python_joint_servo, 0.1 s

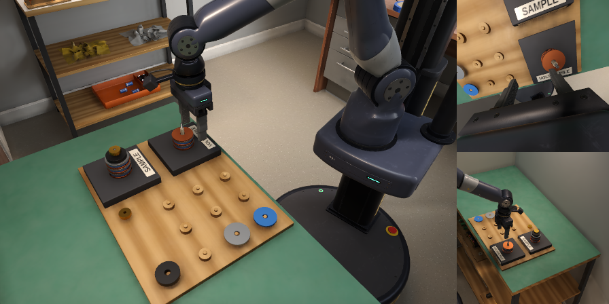R joints 38 35 81 0 64 -23, 436 -288 126, 0 1 -100, -25 -97 -1, 68. Torso joints 452. Base. Camera 885 209 656, -56 -48 -68, -66 75 1
arm.servo_j([0.658, 0.612, 1.408, 0.008, 1.125, -0.408])
arm.gripper.move(0.068)
torso.move(0.452)
base.move(0.000, 0.000, 0.000)

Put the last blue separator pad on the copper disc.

arm.servo_j([0.560, 0.575, 1.502, 0.010, 1.069, -0.312])
